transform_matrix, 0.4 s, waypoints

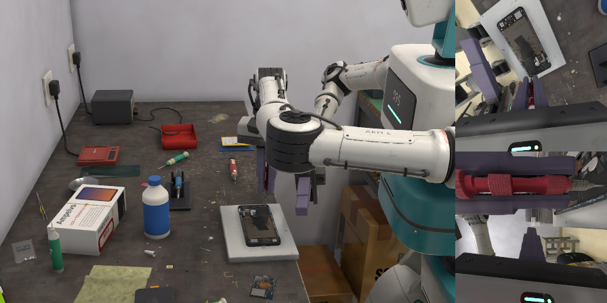R 310 -2 86, 15 99 -6, -16 -3 -99, 0. L 382 -118 73, -1 -7 -100, 97 -23 1, 11. Base. Camera 432 973 646, 3 -91 -41, -100 -4 1
right matrix: 0.976 -0.159 0.149 0.310 -0.156 -0.032 0.987 -0.002 -0.152 -0.987 -0.056 0.086; gripper: 0.000
left matrix: 0.234 0.972 -0.012 0.382 0.970 -0.234 -0.071 -0.118 -0.072 0.005 -0.997 0.073; gripper: 0.011
base: 0.000 0.000 0.000

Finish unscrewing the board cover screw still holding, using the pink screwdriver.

right matrix: 0.974 -0.169 0.149 0.311 -0.156 -0.030 0.987 -0.002 -0.163 -0.985 -0.056 0.087
left matrix: -0.639 0.767 0.049 0.378 0.765 0.641 -0.058 -0.119 -0.077 0.000 -0.997 0.069; gripper: 0.000
